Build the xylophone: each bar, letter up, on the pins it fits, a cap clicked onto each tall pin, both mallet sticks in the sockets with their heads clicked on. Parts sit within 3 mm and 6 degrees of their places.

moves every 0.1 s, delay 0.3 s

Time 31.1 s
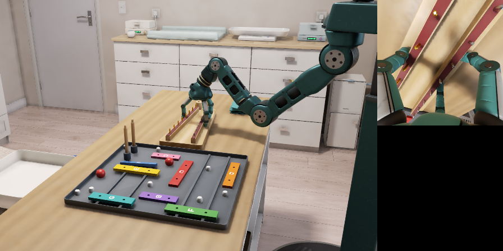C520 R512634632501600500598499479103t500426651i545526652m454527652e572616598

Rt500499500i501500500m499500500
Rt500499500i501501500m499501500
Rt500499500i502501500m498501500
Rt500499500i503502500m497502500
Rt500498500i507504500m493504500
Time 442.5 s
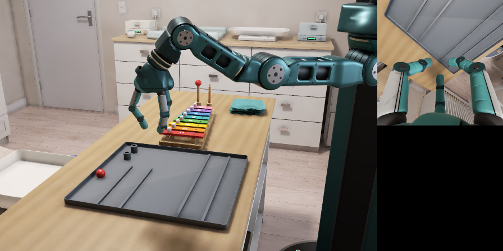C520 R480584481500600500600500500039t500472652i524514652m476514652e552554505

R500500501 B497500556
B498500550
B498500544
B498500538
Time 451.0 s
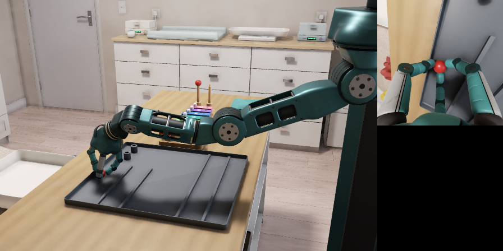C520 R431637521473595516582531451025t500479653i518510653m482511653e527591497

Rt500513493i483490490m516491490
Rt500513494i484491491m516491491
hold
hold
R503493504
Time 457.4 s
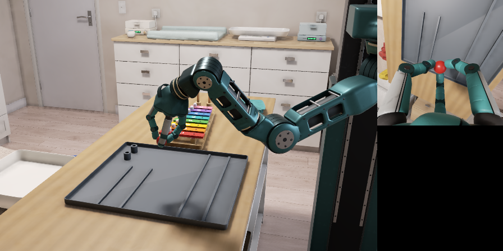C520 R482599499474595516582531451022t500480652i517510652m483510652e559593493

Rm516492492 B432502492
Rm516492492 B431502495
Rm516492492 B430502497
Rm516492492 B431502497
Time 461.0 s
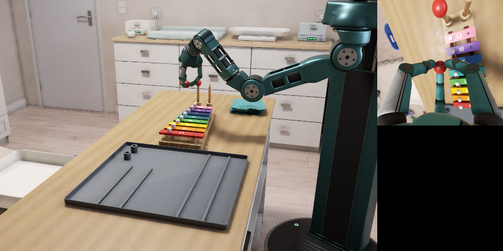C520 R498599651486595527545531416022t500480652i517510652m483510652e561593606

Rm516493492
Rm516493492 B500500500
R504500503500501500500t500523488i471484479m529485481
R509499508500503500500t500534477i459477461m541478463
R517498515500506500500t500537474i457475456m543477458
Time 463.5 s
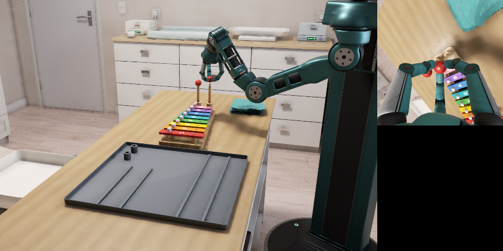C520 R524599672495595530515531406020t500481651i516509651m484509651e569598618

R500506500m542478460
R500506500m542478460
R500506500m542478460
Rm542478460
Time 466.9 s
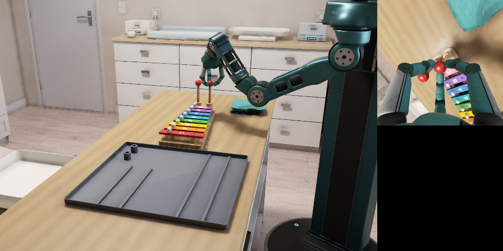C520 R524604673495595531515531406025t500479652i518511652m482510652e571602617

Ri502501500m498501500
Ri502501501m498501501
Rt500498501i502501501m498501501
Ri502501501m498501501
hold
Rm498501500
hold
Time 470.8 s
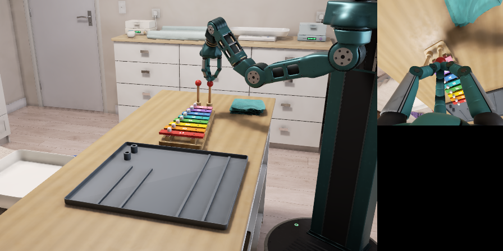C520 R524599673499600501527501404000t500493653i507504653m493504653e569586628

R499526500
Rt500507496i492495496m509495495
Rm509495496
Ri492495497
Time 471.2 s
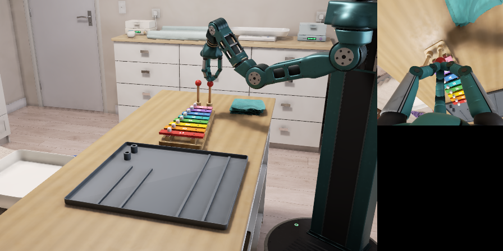C520 R524599673498600502527503404000t500493653i507504652m493504652e569587628

R499524500m509495496
R499521500t500508497m510494496
R499515501
R499509501
R499504502
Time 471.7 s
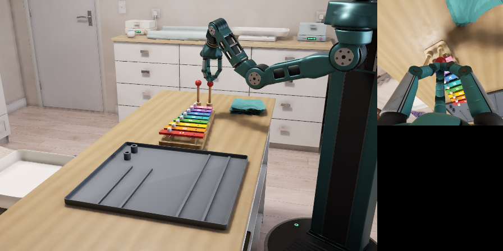C520 R524600673498600502527503404000t500493653i506503651m493504652e569587628

R499499501
R499495501i492495496
R491493502t500509496i491495495m510494494
R479493505t500510495i489494494m512493493
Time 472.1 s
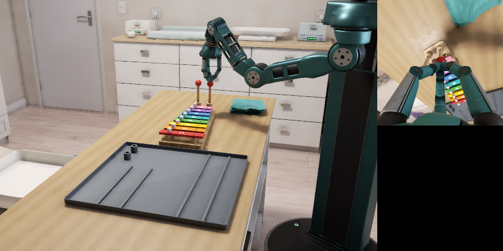C520 R524599673500600500527501404000t500493653i506504652m493504653e569586628

R471497507t500511494i488493493m513493492
R471501507t500511494i487493493m514492492
R480505505t500512494i486492492m515492491
R491506502t500513493i485492491m516491490
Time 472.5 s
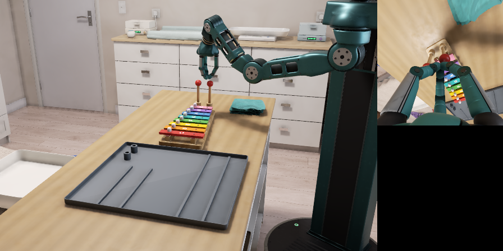C520 R519597675500600500527500404000t500493653i507504653m493504653e567580629

R498507500t500510495i489494494m512493493
R500506500t500505497i496497497m506497496
R500508500
R500513499t500505497
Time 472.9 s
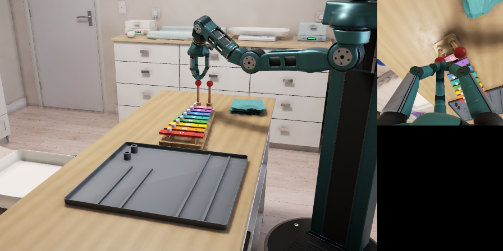C520 R511599677501600500527500404000t500493653i506504653m494504653e564572628

R501517499m506497497
R501521499t500507496i493496496m509495495
R500524499t500508496
R499526500
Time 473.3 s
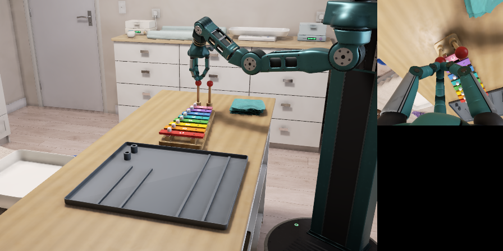C520 R511599677499600501527501404000t500493653i506504652m493504653e564573628

R499526500
Ri492495498m510494496
hold
hold
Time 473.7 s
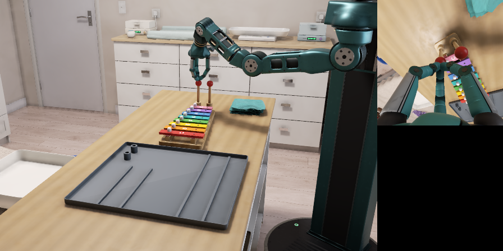C520 R511600676497600502527503404000t500493653i507504651m493504652e565575628

R500525500i492495497
R500521500
R499515501
R499508501
R500503501
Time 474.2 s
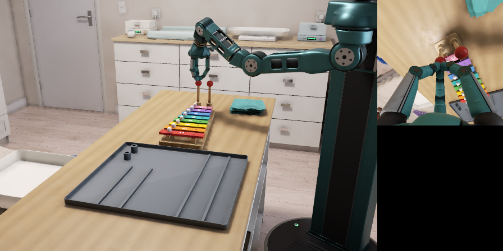C520 R511599676497600502527503404000t500493653i506504651m493504653e565575628

R500498501
R500495501
R501494500t500509496i491495495m510494494
R501495500t500510495i490494494m511494493
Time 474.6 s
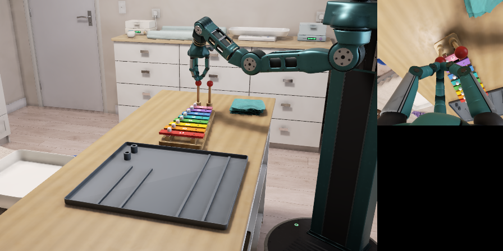C520 R511599677500600500527501404000t500493653i506504652m493504653e564573628

Rt500511495i489494493m512493492
R500499500i488493493m513492492
Rt500506498i495497498m506496497
Rt500505498m506497497
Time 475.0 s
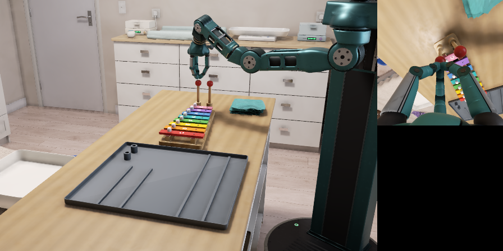C520 R511597677500600500527500404000t500493653i506504653m494504653e564571628

Rt500505497i495497497
Rt500505497i496498497m505497497
hold
Ri495497497m506497496
hold
R501498499
R501495499i496497498m505497497
R503492498t500496499i503502499m498501499
R505490496t500481500i516509501m484509500
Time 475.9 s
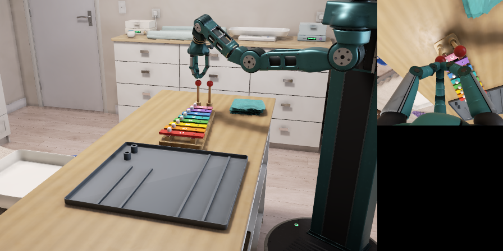C520 R511597677500600500527500404000t500493653i507504653m493504653e564571628

R506488495500501501500t500472499i524514500m476514499
R508487494t500475499i522513500m477513500
R510485492501500501500t500486499m486508500
R511484491
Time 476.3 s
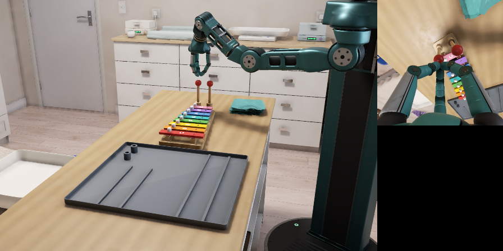C520 R512594676500600500527500404007t500488653i510506652m490506653e564571628

R511484491501500501500i502501500
R511485491t500501500
R510487492500500501500t500501500i499500500
R509488493
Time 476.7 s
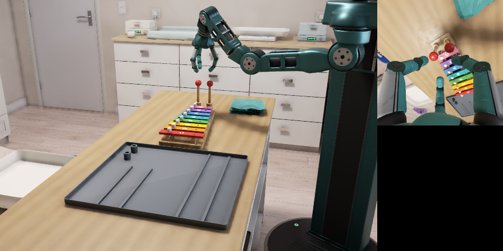C520 R516587673498600501526502403056t500463652i531518652m469518653e564572628

R508490494500500500500
R506492495501500500500
R504495497
R503497498
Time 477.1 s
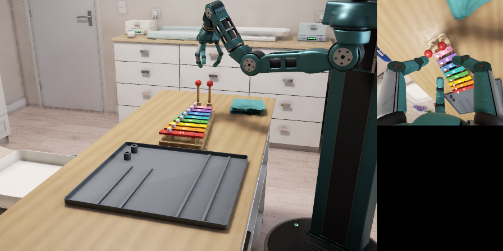C520 R520582669496600502526503403056t500464652i532518652m468518653e564573627

R501498499
hold
hold
hold
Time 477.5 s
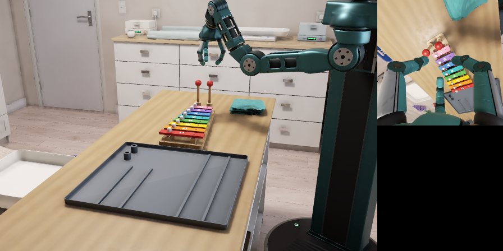C520 R522579668496600503526504403056t500464652i531518652m468518653e564574627

hold
hold
hold
hold
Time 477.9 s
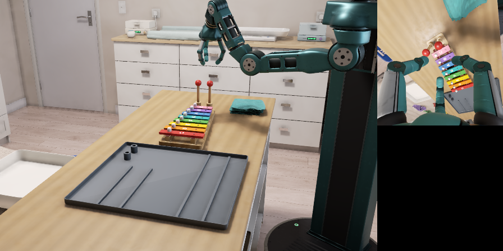C520 R522579668496600503526504403056t500464652i531518652m468518653e564573627

hold
hold
hold
hold
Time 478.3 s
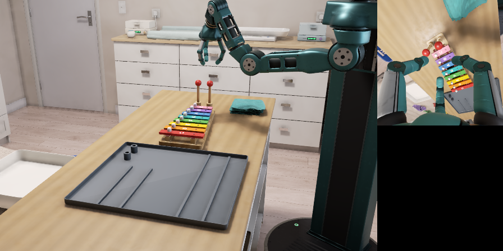C520 R522579668496600503526504403056t500464652i531518652m468518653e564573627

done
